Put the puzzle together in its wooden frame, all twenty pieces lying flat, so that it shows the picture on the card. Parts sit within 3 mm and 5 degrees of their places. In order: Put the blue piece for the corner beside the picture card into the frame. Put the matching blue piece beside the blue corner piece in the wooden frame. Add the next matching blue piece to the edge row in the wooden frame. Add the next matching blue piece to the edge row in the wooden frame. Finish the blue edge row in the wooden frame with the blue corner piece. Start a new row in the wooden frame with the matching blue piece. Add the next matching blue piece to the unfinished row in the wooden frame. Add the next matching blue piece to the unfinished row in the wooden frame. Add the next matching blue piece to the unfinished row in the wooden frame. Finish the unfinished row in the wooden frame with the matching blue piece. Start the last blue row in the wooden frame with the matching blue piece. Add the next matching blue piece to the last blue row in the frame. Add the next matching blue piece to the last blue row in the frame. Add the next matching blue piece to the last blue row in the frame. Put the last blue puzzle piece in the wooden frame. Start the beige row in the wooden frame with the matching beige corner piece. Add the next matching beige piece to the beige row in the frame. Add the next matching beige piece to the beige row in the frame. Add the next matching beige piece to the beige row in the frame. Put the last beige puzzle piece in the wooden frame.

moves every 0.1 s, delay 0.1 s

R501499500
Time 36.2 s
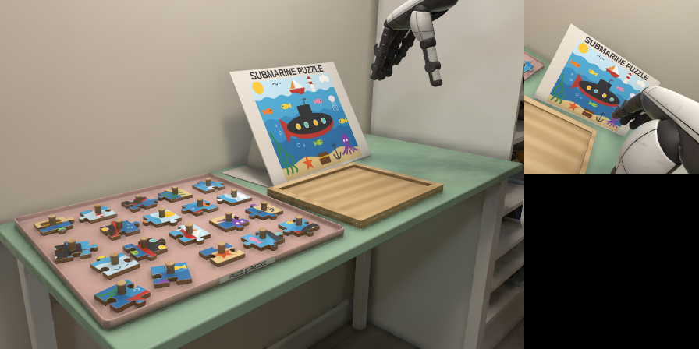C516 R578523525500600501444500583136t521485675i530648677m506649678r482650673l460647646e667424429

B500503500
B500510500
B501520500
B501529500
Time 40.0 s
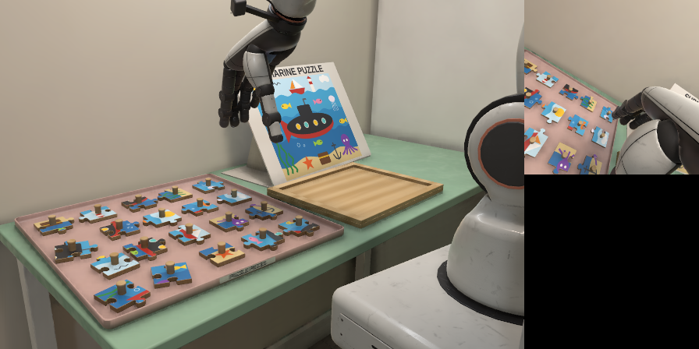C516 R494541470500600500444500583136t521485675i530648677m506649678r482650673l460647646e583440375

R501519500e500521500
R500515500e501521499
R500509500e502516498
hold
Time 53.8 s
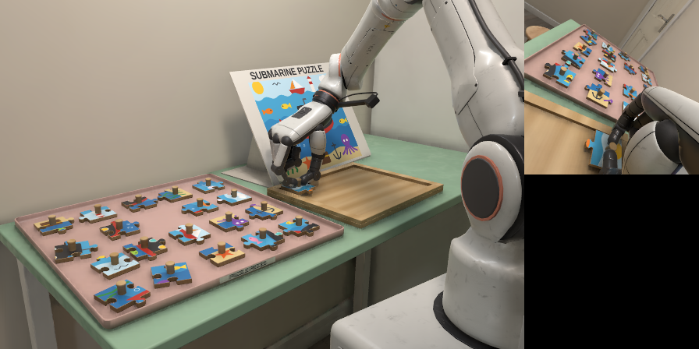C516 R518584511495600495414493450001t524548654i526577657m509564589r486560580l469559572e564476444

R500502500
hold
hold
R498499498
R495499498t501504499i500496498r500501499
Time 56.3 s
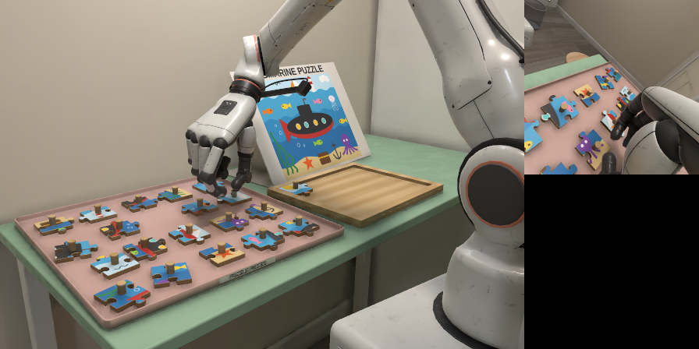C516 R479574467498600499449498414010t524544654i525590656m509562605r486557594l470556584e545466423

R461500454500485501500
R461499453500484501500
R461499455500485500500
R461500455500485500500
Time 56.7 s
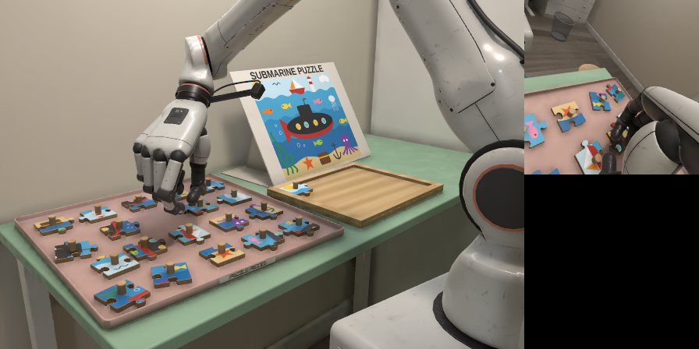C516 R461574447499600499471499404010t524544654i525590656m509562605r486557594l470556584e535468417

R462501456500485501500
R467503460500487501500
R473508468500490501500
R481511477500493500500
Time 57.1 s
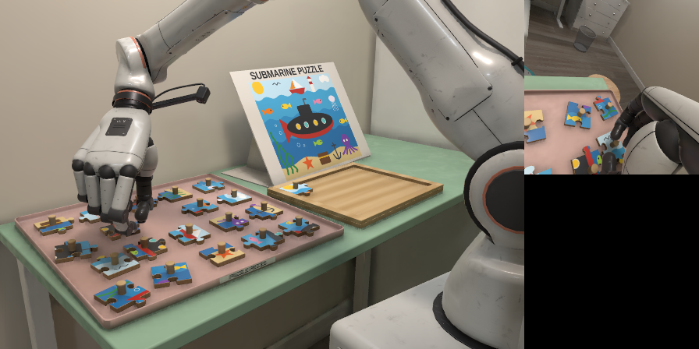C516 R446575431500600500490500401010t524544654i525590656m509562605r486557594l470556584e526472413

R490511488500496501500
R497509495
R501505500
hold
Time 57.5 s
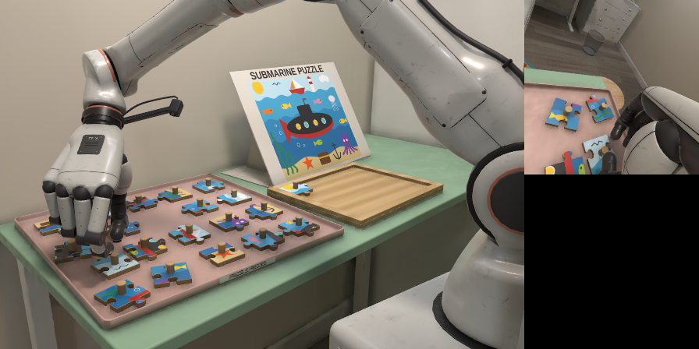C516 R440580425500600501497501400010t524544654i525590656m509562605r486557594l470556584e520476412

hold
hold
hold
hold
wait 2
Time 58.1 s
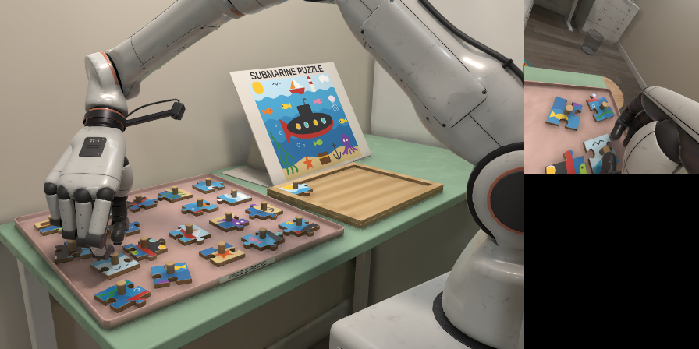C516 R440581425500600501497501400010t524544654i525590656m509562605r486557594l470556584e520476412

R502500501
R502502501
R501503500499499500500
R500504499
R501504500
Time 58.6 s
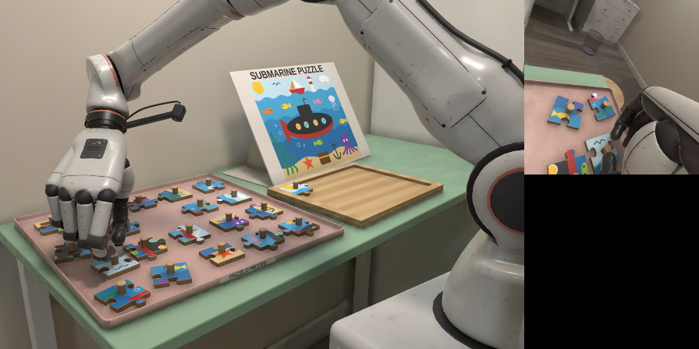C516 R441582425500600500497500400010t524544654i525590656m509562605r486557594l470556584e519477413

R501503500
R501503500
R501503500
R501504500
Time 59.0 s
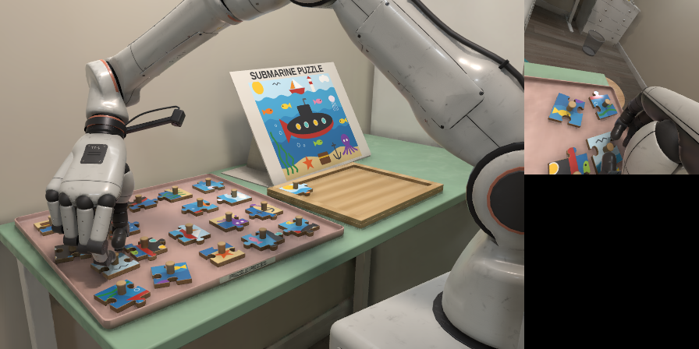C516 R440584425500600500497500400010t524544654i525590656m509562605r486557594l470556584e519478413

R501504500
R502503499
R502502499
R501502500
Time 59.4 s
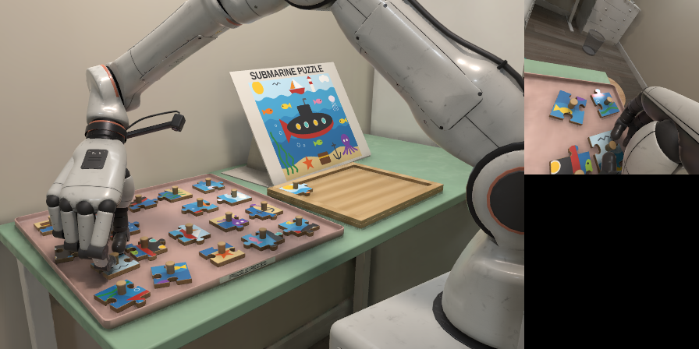C516 R441586425500600500497500400010t524544654i525590656m509562605r486557594l470556584e519478413

R501502500
R501502500
R501502500
R501499500i499500501
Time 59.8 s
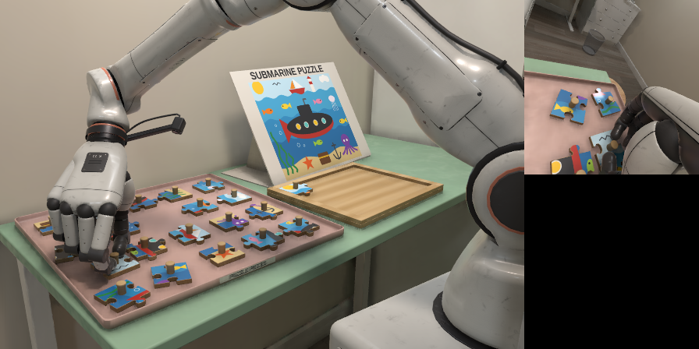C516 R440587425500600500497500400010t524544654i525589656m509562605r486557594l470556584e518479413

Ri499500501
hold
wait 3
R501499499500501500500
R500498499t500502500i500497500
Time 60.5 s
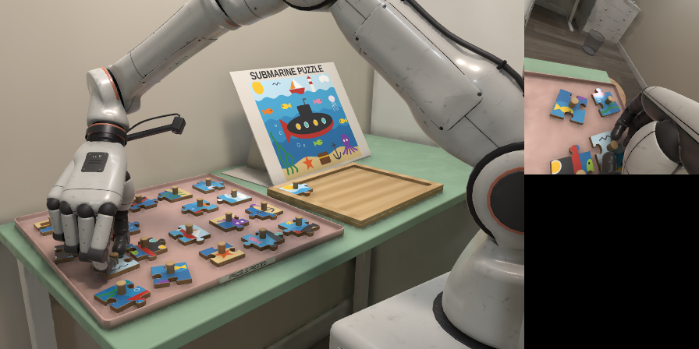C516 R440587425500600500497500400010t524544654i525589656m509562605r486557594l470556584e518478413

Rt500505500i500495500
R501499500501500500500i501495500
R501499500t500503500i501495500
R501499499500500500500t500502500i501495500
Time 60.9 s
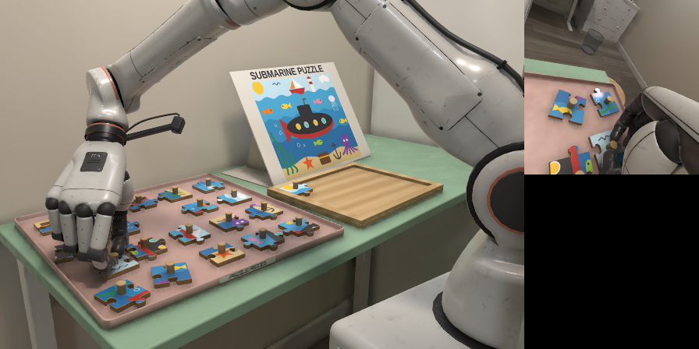C516 R440587425500600500497500400003t524549654i525584657m509561605r486557594l470556584e518478413

Rt500502500i500495500
R501499500t500498500i500499500
Rt500501499i500499499r500500499
Rt501504498i501497498m500500496r500500496l500500497
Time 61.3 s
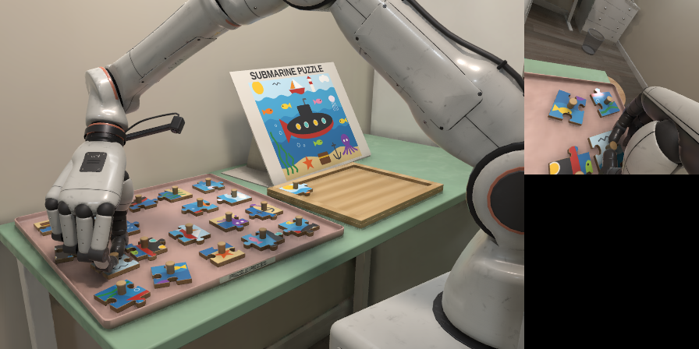C516 R440587425500600500497500400001t524549655i526581657m509561605r486557594l470556584e518478413

Rt501506498i501495497l501500496
Rm500500495r500500496l501501496
Rt500505498i500495498m500500495r500500496l501501496
Rr500500496
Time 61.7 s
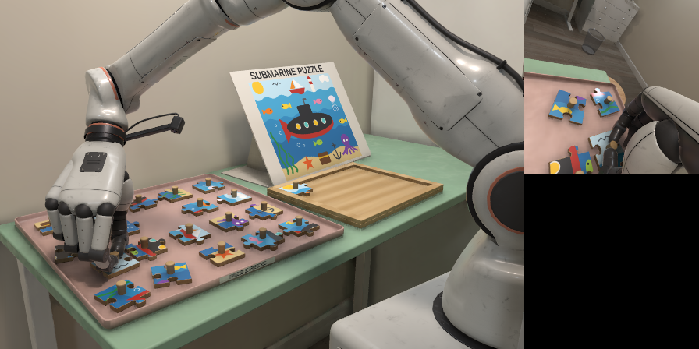C516 R440587425500600500497500400000t525550654i526580656m509562600r486557589l470556580e518479413

Ri501495498m500500496r500501496l500501497
R501498500m500500496r500501496l500501497
R501494500m500500496r499501496l500501497
R502488500500501500500m500500496r499501497l500501497
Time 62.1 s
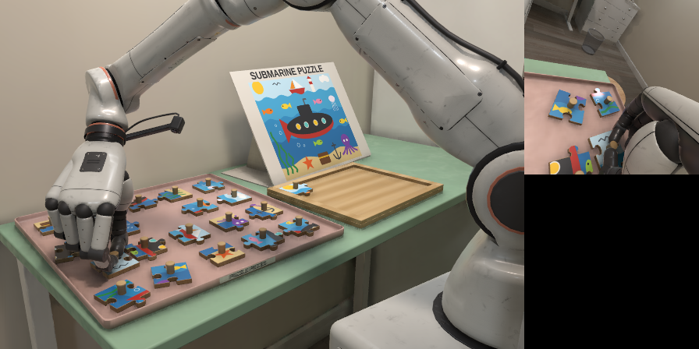C516 R440586425500600500497500400000t524551653i526580656m509562595r486557584l470558576e518478413

R505479503500504500500
R509473508500509500500m500501497r500502498l500501498
R517474518500517500500
R525481525500524500500m500502499r500502499
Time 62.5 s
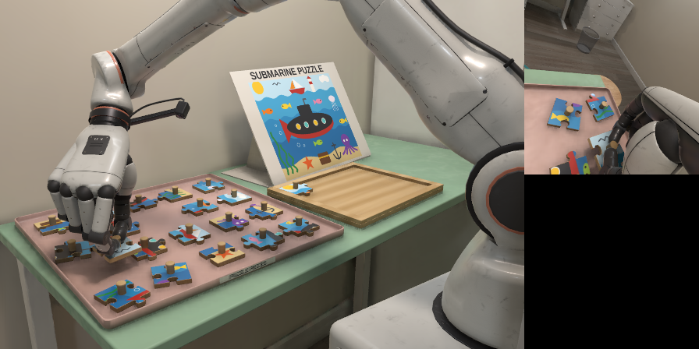C516 R443577427500600500487500401000t524551653i526580656m509562590r486559580l469559573e526472412

R530488530500529500500
R530494531500530500500
R530498531501530500500
R531498532501531501500
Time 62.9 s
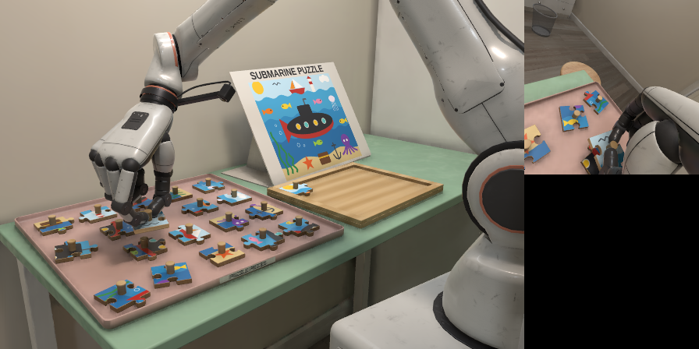C516 R455573440501600500446500416000t524551653i526580656m509564589r486560580l469559572e541462412

R531498531501531501500
R532499532502531500500
R531499531502530500500
R531498531502530501500
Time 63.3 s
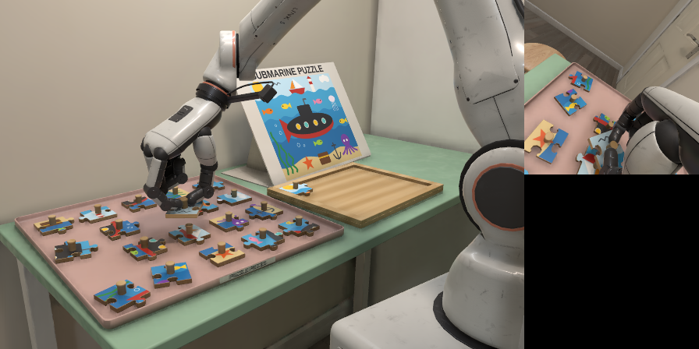C516 R468573454500600500413501450000t524551653i526580656m509564589r486560580l469559572e554456407

R531499531502530501500
R530499531502530500500
R530499531501531500500
R530499531502530500500
